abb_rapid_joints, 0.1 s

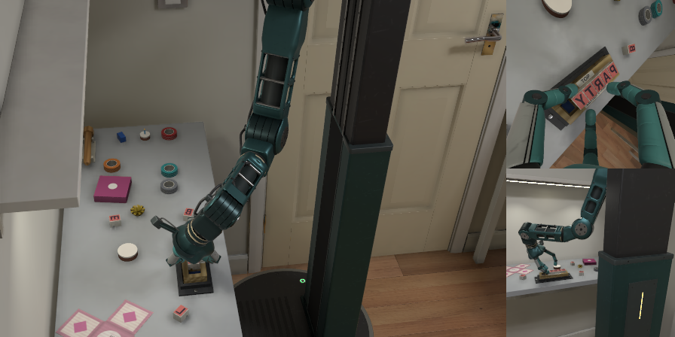R joints -59 13 79 -35 -85 -157, 328 222 69, -3 -55 -84, -89 -37 27, 51, tips 0 -32 153, 32 19 153, -28 16 153. Torso joints 796. Base. Camera 422 1397 1258, -15 -77 -62, -99 17 3
MoveAbsJ [-59.2,13.3,78.8,-34.5,-84.6,-156.8], vmax, fine, tool0;
g_MoveTo 51.1;
Set_thumb [0.0,-31.9,152.8];
Set_index [32.2,18.6,152.7];
Set_middle [-28.0,16.2,152.6];
Set_torso [796.1];
Set_base [0.0,0.0,0.0];

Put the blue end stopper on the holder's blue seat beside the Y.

MoveAbsJ [-56.6,7.1,92.7,-33.5,-84.4,-156.2], vmax, fine, tool0;
g_MoveTo 48.8;
Set_thumb [0.0,-32.3,152.7];
Set_index [28.2,16.6,152.7];
Set_middle [-27.9,16.8,152.4];
Set_base [-0.1,0.0,0.0];
